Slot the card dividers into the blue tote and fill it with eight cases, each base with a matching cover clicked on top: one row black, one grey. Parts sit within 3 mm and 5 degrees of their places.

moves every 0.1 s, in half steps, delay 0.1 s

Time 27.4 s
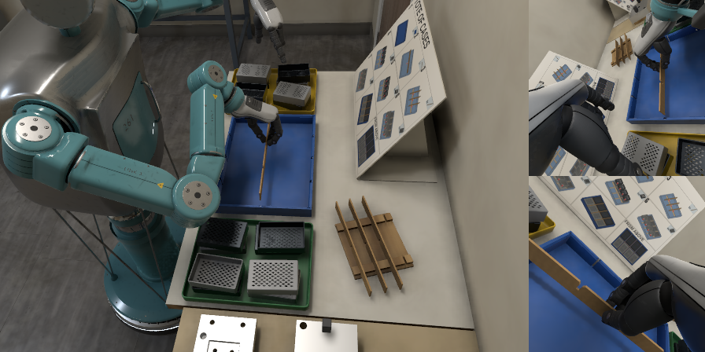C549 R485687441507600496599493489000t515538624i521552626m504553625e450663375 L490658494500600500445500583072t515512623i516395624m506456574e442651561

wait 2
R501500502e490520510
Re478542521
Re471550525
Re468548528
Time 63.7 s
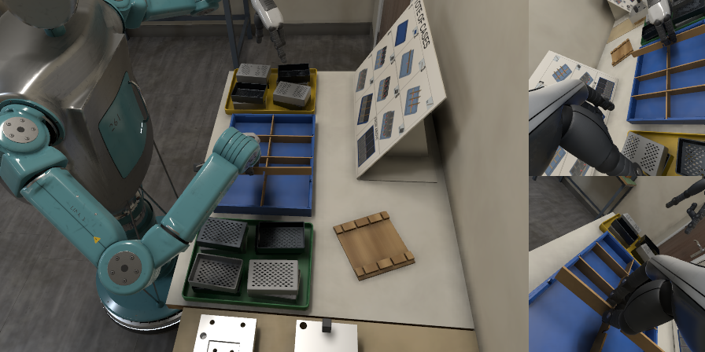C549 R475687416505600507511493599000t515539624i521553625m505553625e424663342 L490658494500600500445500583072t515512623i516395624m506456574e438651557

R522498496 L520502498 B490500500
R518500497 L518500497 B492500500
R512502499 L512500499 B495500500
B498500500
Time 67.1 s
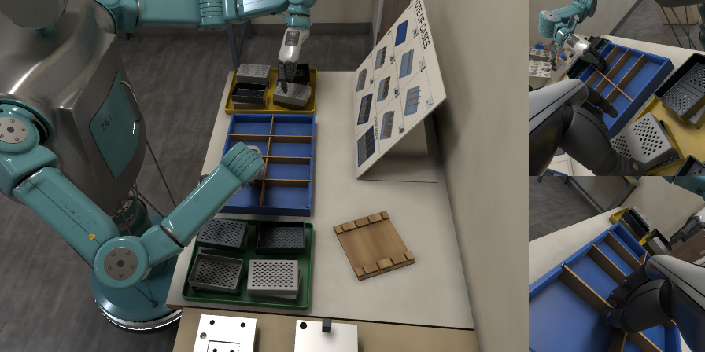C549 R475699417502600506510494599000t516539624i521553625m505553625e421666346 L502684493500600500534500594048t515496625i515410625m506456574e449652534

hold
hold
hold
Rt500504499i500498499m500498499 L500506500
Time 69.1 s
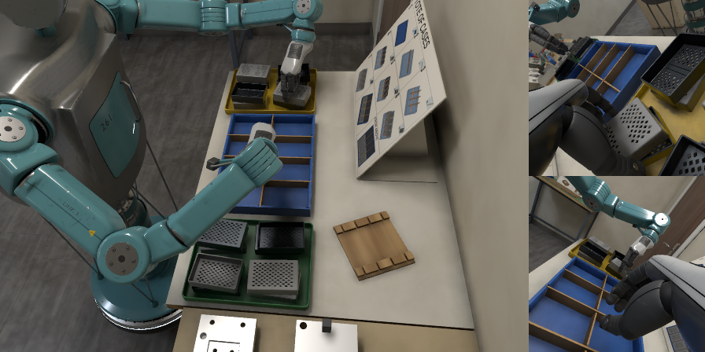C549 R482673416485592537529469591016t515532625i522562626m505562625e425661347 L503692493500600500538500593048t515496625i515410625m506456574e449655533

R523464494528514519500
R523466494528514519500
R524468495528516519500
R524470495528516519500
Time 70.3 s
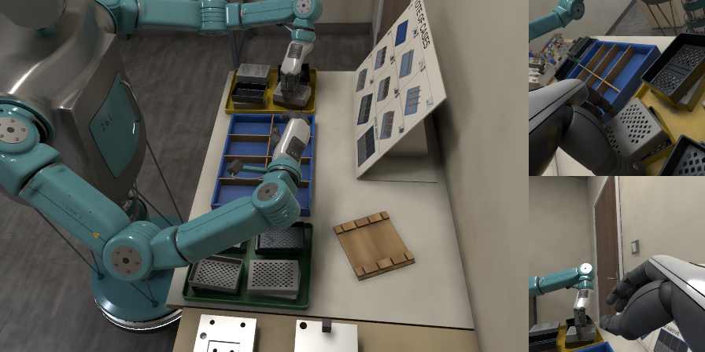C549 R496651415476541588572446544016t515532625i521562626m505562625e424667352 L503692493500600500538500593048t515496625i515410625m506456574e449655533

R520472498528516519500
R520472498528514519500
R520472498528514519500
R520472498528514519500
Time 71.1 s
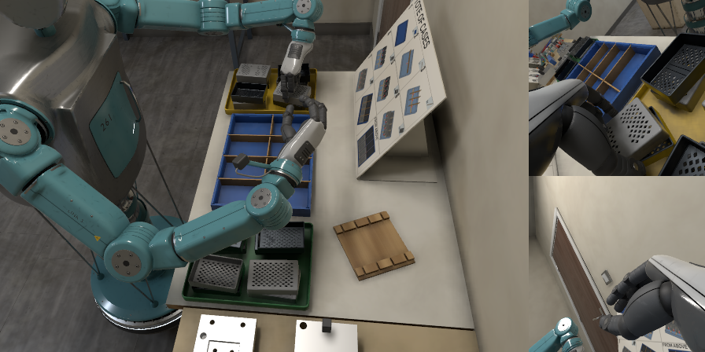C549 R504639414490501599589456510016t515532625i521562626m505562625e421674355 L503692493500600500538500593048t515496625i515410625m506456574e449655533

hold
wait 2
Rt500498500i500502500
Rt500490502i500513503m500493494
Rt500474502i498528502m501481476
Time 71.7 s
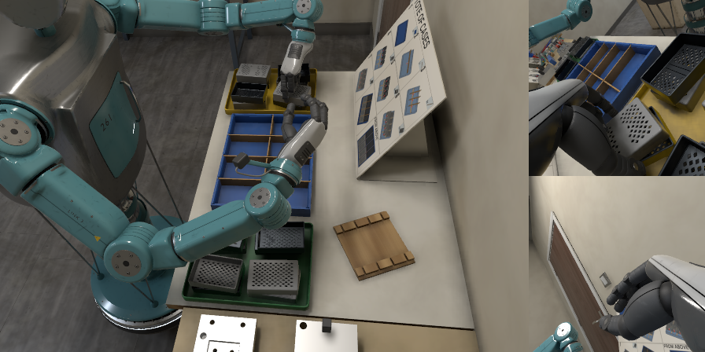C549 R504639414490500599590457509019t515529625i521566626m505561624e421674355 L503692493500600500538500593048t515496625i515410625m506456574e449655533

Rt500463500i495536499m501481459
Rt501466496i495530495m502490458
hold
Rm500501489
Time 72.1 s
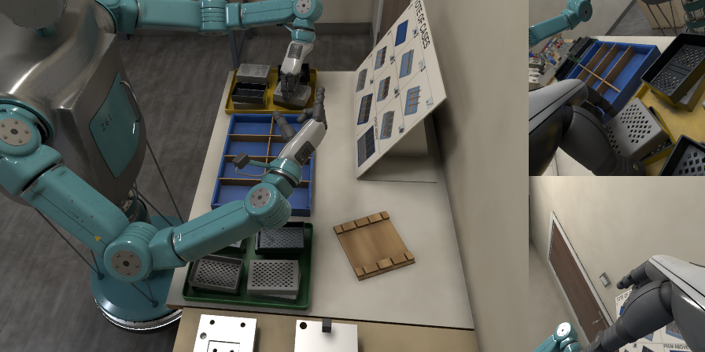C549 R504639414490500599590457509066t516491624i516601625m506543578e421674355 L503692493500600500538500593048t515496625i515410625m506456574e449655533

Rt500497499m500500496
hold
Rt499507501i499497500 Lt500497500i500505500
Rt499513501i499492500 Lt500496500i500506500
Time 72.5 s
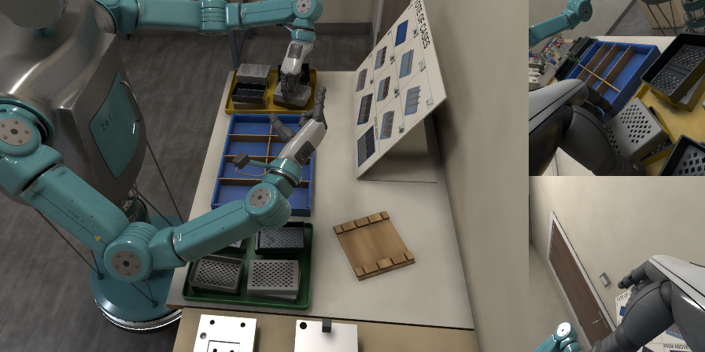C549 R504639414490500599590457509067t515489623i515600626m506543574e421674355 L503692493500600500538500593047t515496625i515411625m506456574e449655533

Rt500517501i500490500 Lt500496500i500506500
Rt500514500i500494499 Lt500496500i500506500
Rt500507500i500493499 Lt500496500i500505500
Rt500507500i500497499 Li500501500
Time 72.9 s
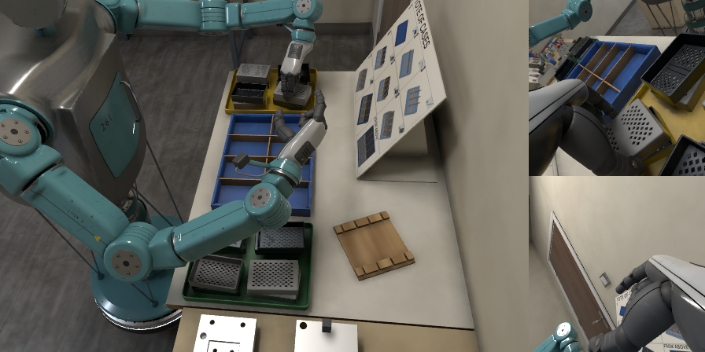C549 R504639414490500599590457509044t515507624i515589626m506543574e421674355 L503692493500600500538500593040t515492625i515418625m506456574e449655533

Rt500506500i500497500 Lt500498500i500503500m500500499
Rt500501500i500499500 Lt500494500i500507500m500500497
Rt500500501i500498500 Lt501490499i501512499
Rt500503500i500494500 Lm500500497
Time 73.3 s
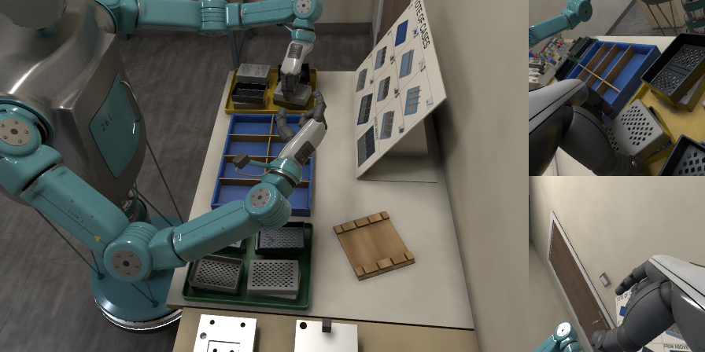C549 R504639414490500599590457509040t515510624i515586625m506543574e421674355 L503692493500600500538500593039t515491624i515419625m506456572e449655533

Rt500501500i500497500 Lt501489499i501511499m500500497
Rt500502500i500497500 Lm500500497
Rt500499500i500499500 Lt500489500m500500497
Ri500500501 Lm500500497
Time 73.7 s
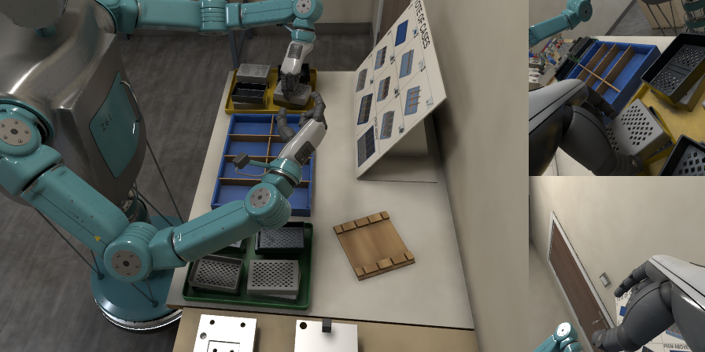C549 R504639414490500599590457509036t515512625i515582625m506543574e421674355 L503692493500600500538500593038t515491624i515419625m506456568e449655533

Ri500501500
Lm500500497
hold
L500496500m500500497
L500488500
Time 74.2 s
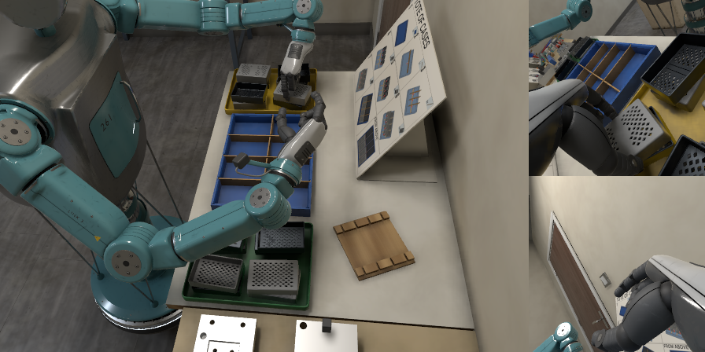C549 R504639414490500599590457509037t515511624i515583625m506543574e421674355 L503692493500600500538500593038t515491624i515419625m506456565e449654533

Ri500499500 L499470498
L500454493496500501500m500499499
L500442483487498502500
L502438472478494504500
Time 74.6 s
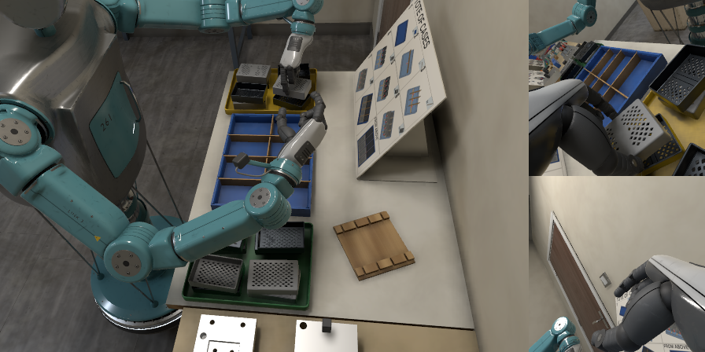C549 R504639414490500599590457509036t515511624i515582625m506543574e421674355 L503683491499600495537505593039t515491624i515419625m506455563e450652533

L500444463472492505500
L501452457466492505500
L500458456465492506500
L499464454465492506500
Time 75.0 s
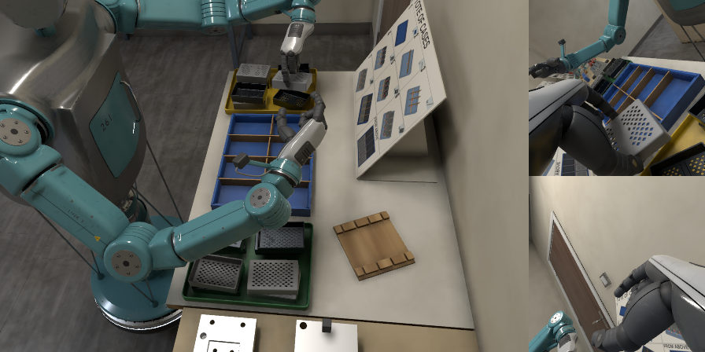C549 R504639414490500599590457509036t515511624i515582625m506543574e421674355 L503672482497596472531527591039t515491624i515419625m506455563e450653531

L501470453465492506500
L500472456465492506500
L500472456465490506500e491524494
L499472454466490505500
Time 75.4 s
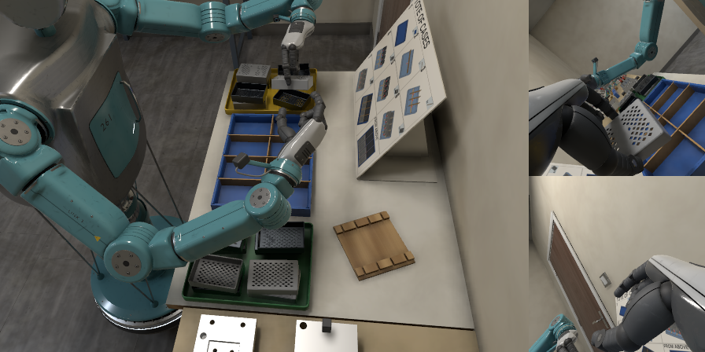C549 R504639414490500599590457509036t515511624i515582625m506543574e421674355 L503665471496585448524551583039t515491624i515419625m506455563e449657529

L499472454466492505500
R500500500 L499472454465492506500
L501472453465492506500
L499472454464492504500
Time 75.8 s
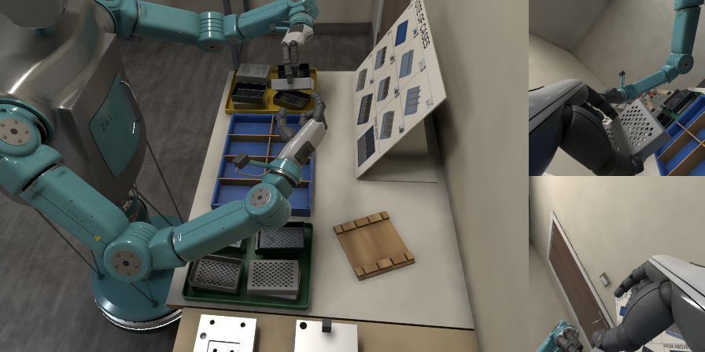C549 R504639414490500599590457509036t515511624i515582625m506543574e421674355 L503658460497569428517571568039t515491624i515419625m506455563e447664525

L498472452464490504500
L498474452465490506500
L499474451465492506500
L499474451465492506500
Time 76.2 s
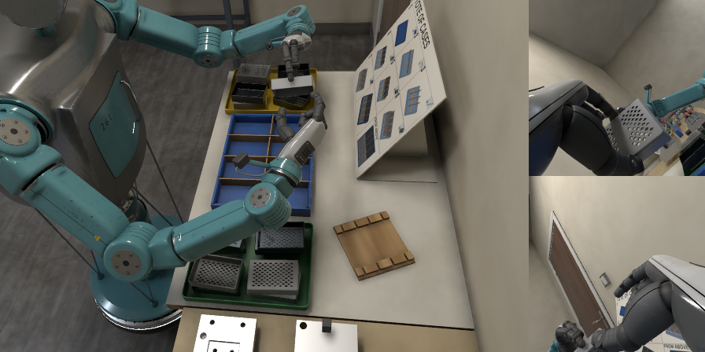C549 R504639414490500599590457509036t515511624i515582625m506543574e421674355 L503651449500548412510587548039t515491624i515419625m506455563e444672517

L499474451466492505500e484530464
L498474452466490505500e483526470
L498474450465490506500e482524461
L498472450465492506500
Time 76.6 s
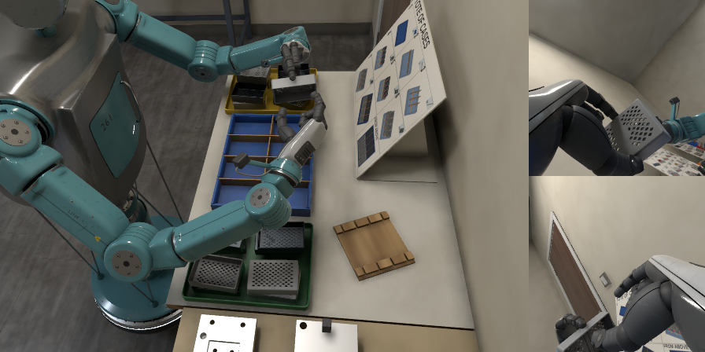C549 R504639414490500599590457509036t515511624i515582625m506543574e421674355 L503644438505524403504597524039t515491624i515419625m506455563e440677509

L498476452466492505500
L498478457469492505500
L499484468478494504500
L499490481487496502500e493504480
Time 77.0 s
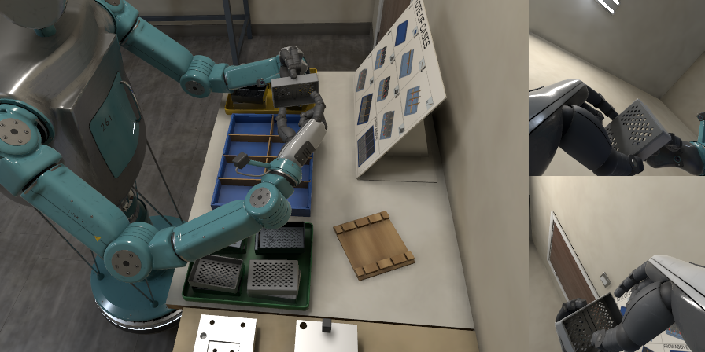C549 R504639414490500599590457509036t515511624i515582625m506543574e421674355 L503639429509503400500600503039t515491624i515419625m506455563e437680497

L500496493493498500500e498502497
hold
hold
R499500506
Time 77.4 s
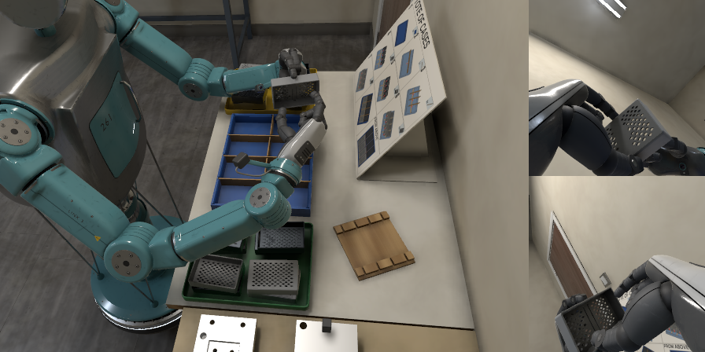C549 R504639414490500599590457509036t515511624i515582625m506543574e421674355 L503638428510500401500600500039t515491624i515419625m506455563e437681497

R498500511
R498502518500498500500 L500500500
R499504526
R498502528
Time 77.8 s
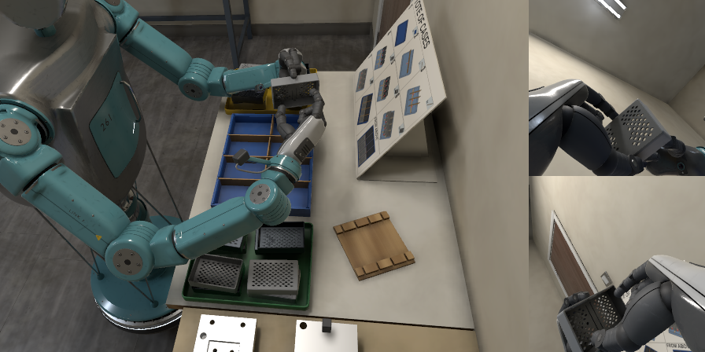C549 R504639418489500599590457510036t515511624i515582625m506543574e421674357 L503638428510500401500600500039t515491624i515419625m506455563e437681497

R497502527
R497502520
R498500511
R501500504
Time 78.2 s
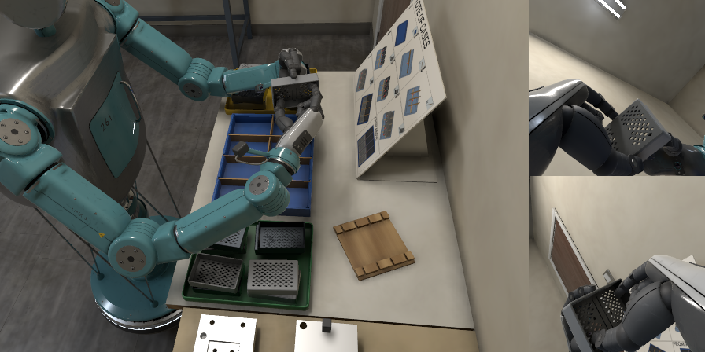C549 R503639422489500599590457510036t515511624i515582625m506543574e422675358 L503638428510500401500600500039t515491624i515419625m506455563e437681497

R501500502
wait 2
Rt500492500i502506500m499497499
Ri502503501
Ri502503501
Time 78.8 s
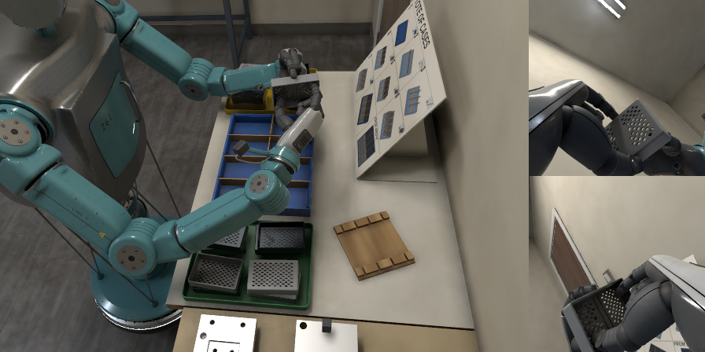C549 R503639422489500599590457510040t515508625i516585625m506542574e422675359 L503638428510500401500600500039t515491624i515419625m506455563e437681497

Rt500495500i502501501m500497499
Rt500494499i503503500
Rt500493499i503504500m500497499
Rt500493499i503505500m500498500
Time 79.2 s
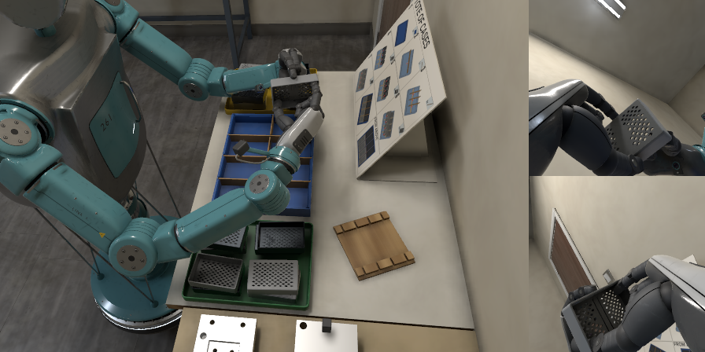C549 R504639422489500599590457510043t516504624i519587626m505538573e422675359 L502638428510500400500600500039t516491625i515420625m506455563e437681497

Ri503505500
Rt500492499i503506499m500499501
Rm500499501
Ri501506499m500499501
Rt500492499i499505499m500499501
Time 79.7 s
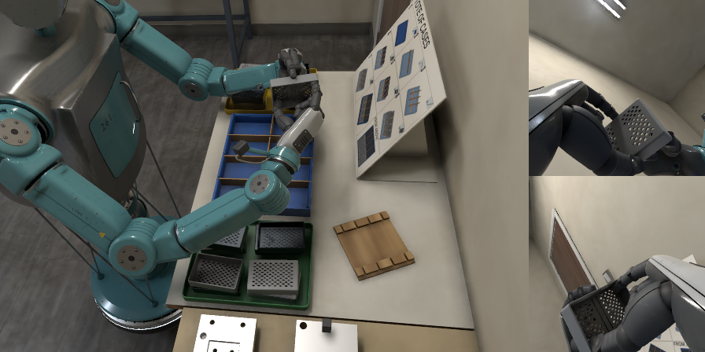C549 R504639422489500599590457510042t516505624i522588626m505536574e422675359 L502638428510500400500600500039t516491625i516420625m506455563e437681497

Lt500491500i500508500
L500500497t500497500i500503500
Lt500501500i500499500
L500500497t500501500i500499500
Lt499502500i500498500
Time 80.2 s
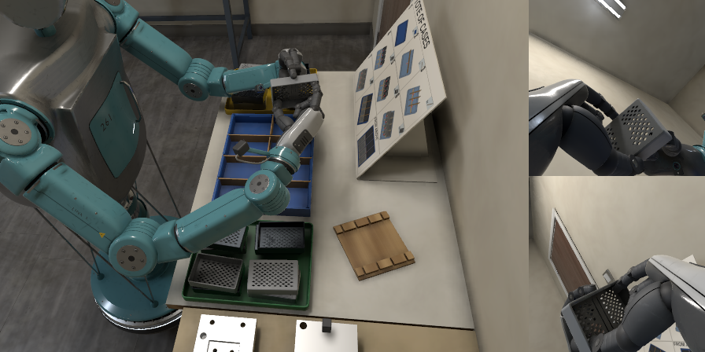C549 R503639422489500599590457510042t516504624i521587626m505535574e422675359 L503638427510500401500600500042t516493625i516418625m506455563e437681497

Lt499502500i500498500
L500500500t499506500i500493500m500500502
L499500508t500507500i500491500m500501505
L498500518t500504500i500492500m500502507
R500500497 L496500535t500501500m500501508
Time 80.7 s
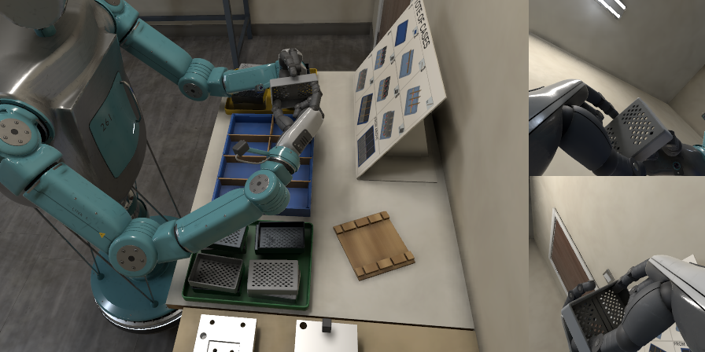C549 R503639422489500599590457510042t516504624i521587626m505535574e422675359 L502638429510500401500600500051t515499625i515410626m506456566e436681498

R500500493 L493502549503500500500m500500506
R496504488493500500500 L489508560508498504500
R488510484486502501500 L486514562513496508500m500500502
R480518485477502499500 L481520556521494512500
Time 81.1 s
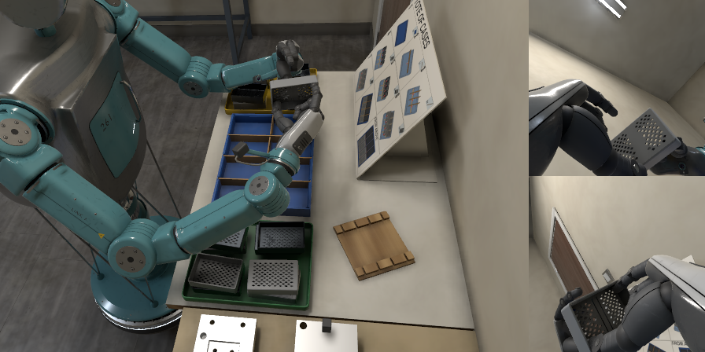C549 R503640420489504599590457511042t516504624i521587626m505535574e421674355 L501639440511504401498600504052t515499625i515408626m506456573e433685508

R475526489468502501500e482478444 L476524549528494515500
R473528490464504498500e480470438 L477528546530494515500
R470528489463504500500e479470444 L477530544532492514500
R470528489463502500500e481468450 L478530541533490515500
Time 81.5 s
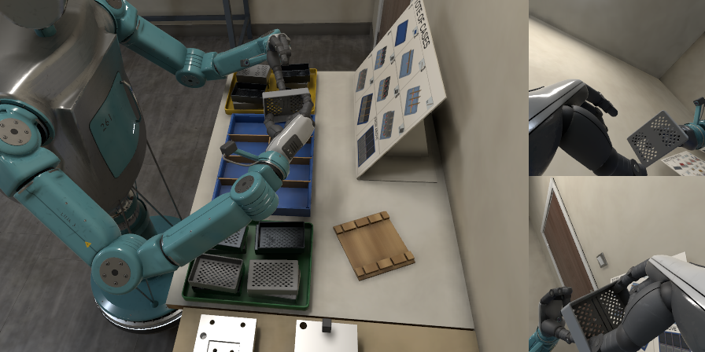C549 R498647418492526596590460518042t516504624i521587626m505535574e416669343 L496646450515526405487596524052t515499625i515408626m506457574e427686526

R469528491463502500500 L476528542532490517500e479474594
R470530492463504500500 L479528542530492515500e478466590
R470530492463504500500 L479528542531492512500
R470528492463504500500 L478528541531490512500
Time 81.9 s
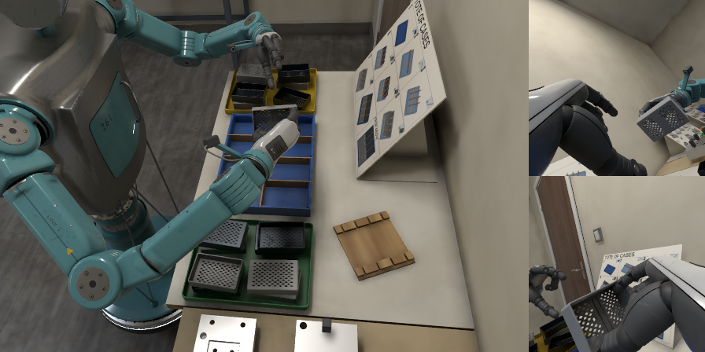C549 R491654416495552585590466526042t516504624i521587626m505535574e412662334 L491653460517550415474586544052t515499625i515408626m506457574e422679545

R470530492461502501500 L478528538532488514500
R468530493461502501500 L479528540532488514500
R469530495463504500500 L479528540529488513500
R471530494463504500500 L479528540529486513500
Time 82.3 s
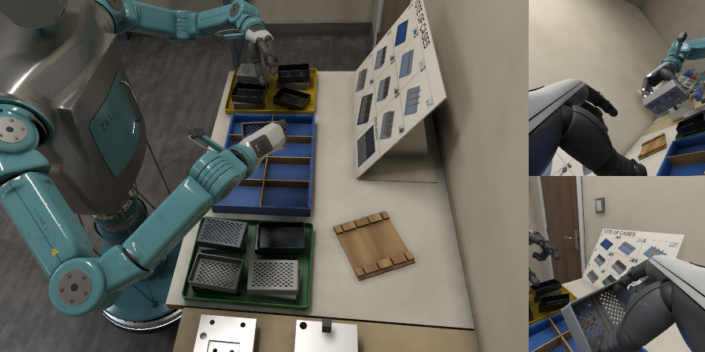C549 R484661413497574568591474532042t516504624i521587626m505535574e410655329 L487660469518570431461570560052t515499625i515408626m506457574e417668560

R471530494463504500500 L480530537532486514500
R469532495461502501500 L480528537532486514500
R469534495461502501500 L480530537530486515500
R469538495463504500500 L480528537529486513500
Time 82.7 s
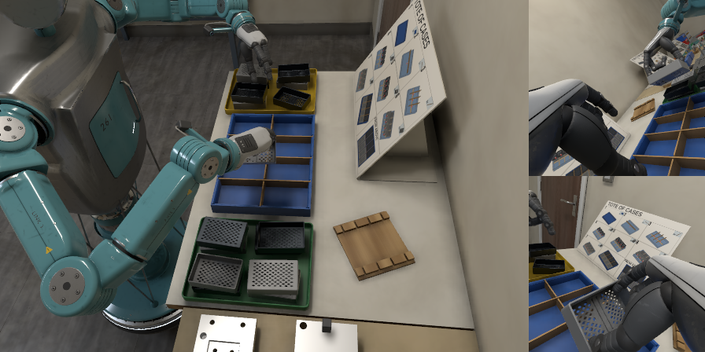C549 R478669411499590544592484536042t516504624i521587626m505535574e411652328 L482667478516585450448550569052t515499625i515408626m506457574e414658568

R469542495463504500500 L481528536529484513500
R469544495463504500500 L481530536529484513500
R470546497464502501500 L481532536529484513500
R473548497467502502500 L481536536529484513500
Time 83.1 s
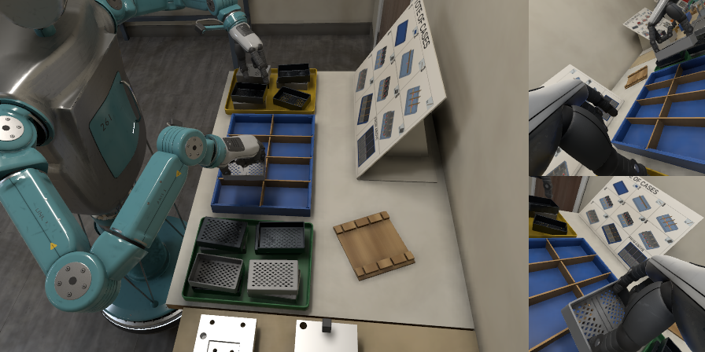C549 R471679409500598518593493536042t516504624i521587626m505535574e414652330 L478674486512595472435529570052t515499625i515408626m506457574e412651572

R478550496471502501500 L483538534528482515500
R484542499481502501500 L483540532528484515500
R493532500490500500500 L485536530527486513500
R497518500 L488528521519490509500
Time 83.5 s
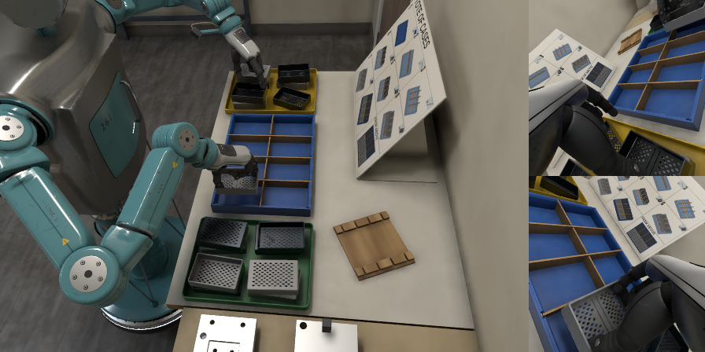C549 R467688407500600501594500535042t516504624i521587626m505535574e416655332 L473682495504600493425507566052t515499625i515408626m506457574e412651572

L494518512511494505500
L496508505
L500502503501498502500
hold
